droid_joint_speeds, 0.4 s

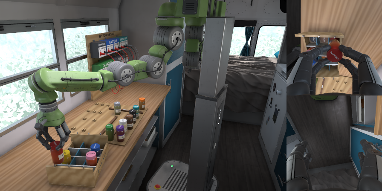R joints 80 -17 75 58 109 160 28, 150 -593 170, 0 0 -100, 100 2 0, 126, tips 18 -74 147, 18 74 147, -18 74 147, -18 -74 147. L joints 70 41 36 24 135 127 -88, 279 750 173, 0 -1 -100, 89 45 0, 18, tips 19 18 145, 18 -17 145, -18 -16 145, -18 18 146. Torso joints 707. Base. Camera -350 1139 634, 48 -79 -37, -85 -52 0

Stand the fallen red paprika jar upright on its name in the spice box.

[0.00, 0.00, 0.00, 0.00, 0.00, 0.00, 0.00, 0.00, 0.000, 0.000, 0.000, 0.000, 0.000, 0.000, 0.000, 0.000, 0.000, 0.000, 0.000, 0.000, 0.00, 0.00, -0.37, 0.11, 0.25, -0.44, 0.26, 0.98, 0.000, -0.003, -0.002, 0.000, 0.000, 0.000, 0.000, 0.000, 0.000, 0.000, 0.000, 0.000, 0.000, 0.000, 0.000, 0.000]
